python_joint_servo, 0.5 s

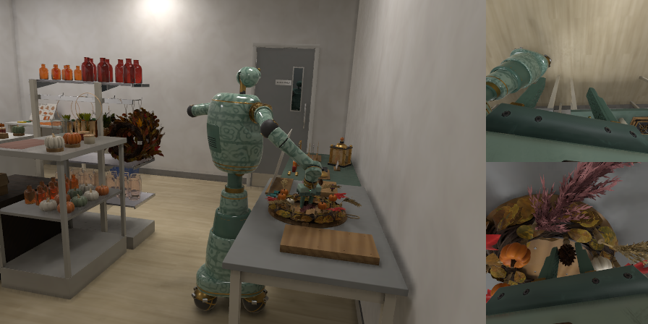R joints 103 121 -138 81 126 -68 -104, 70 -628 89, 7 25 -97, -96 26 0, 31. L joints -67 60 81 131 135 -130 2, 195 501 324, 0 0 -100, 83 55 0, 80. Torso joints 456. Base. Camera -1072 -1950 683, 49 85 -22, 87 -49 4
right.servo_j([1.798, 2.115, -2.400, 1.408, 2.191, -1.189, -1.813])
right.gripper.move(0.031)
left.servo_j([-1.169, 1.043, 1.418, 2.282, 2.358, -2.266, 0.027])
left.gripper.move(0.080)
torso.move(0.456)
base.move(0.000, 0.000, 0.000)

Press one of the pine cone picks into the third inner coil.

right.servo_j([1.792, 2.114, -2.398, 1.413, 2.190, -1.186, -1.811])
right.gripper.move(0.021)
left.servo_j([-1.169, 1.044, 1.419, 2.281, 2.359, -2.266, 0.027])
